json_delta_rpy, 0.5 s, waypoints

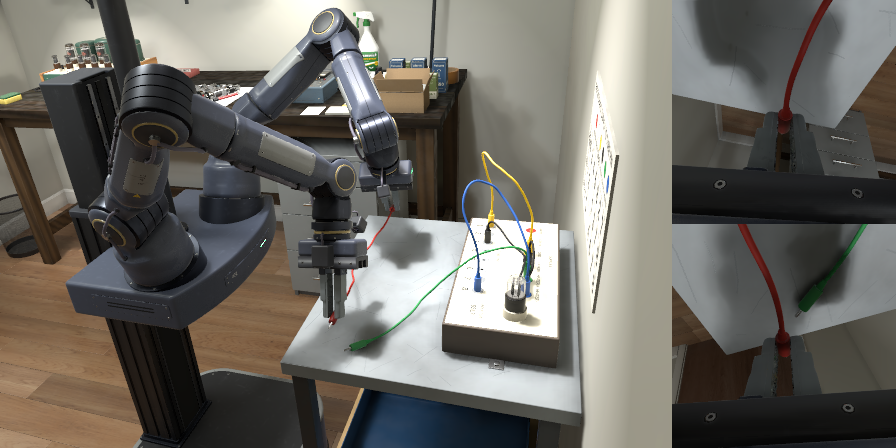R 457 -228 909, 9 -44 -89, 98 -10 15, 11. L 458 180 910, 0 41 -91, -99 -13 -6, 10. Base. Camera 763 -962 1492, -32 82 -47, 94 32 -9

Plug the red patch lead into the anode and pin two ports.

{"right": {"position": {"x": 61.2, "y": 42.7, "z": 56.2}, "rotation": {"roll": 25.1, "pitch": -11.7, "yaw": -19.8}, "grip": 0.00}, "left": {"position": {"x": 65.8, "y": 21.2, "z": 56.1}, "rotation": {"roll": -25.1, "pitch": -6.9, "yaw": 8.6}, "grip": 0.00}, "base": {"forward": -0.2, "left": -0.1, "turn_left": 0.0}}
